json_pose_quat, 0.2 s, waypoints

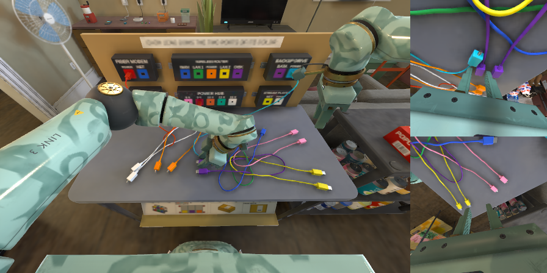R 459 -341 180, -8 -20 -98, 94 -34 -1, 34. L 409 12 21, 4 50 -87, -100 9 1, 29. Base. Head 0 51. Camera 153 0 479, 63 0 -78, 0 -100 0
{"right": {"position": [0.459, -0.341, 0.180], "rotation": [0.057, 0.815, 0.570, -0.090], "gripper": 0.034}, "left": {"position": [0.409, 0.012, 0.021], "rotation": [0.188, -0.652, 0.713, 0.176], "gripper": 0.029}, "base": [0.000, 0.000, 0.000], "head": [-0.001, 0.894]}

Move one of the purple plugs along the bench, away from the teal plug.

{"left": {"position": [0.410, 0.012, 0.021], "rotation": [0.183, -0.654, 0.714, 0.170], "gripper": 0.000}, "head": [0.015, 0.890]}
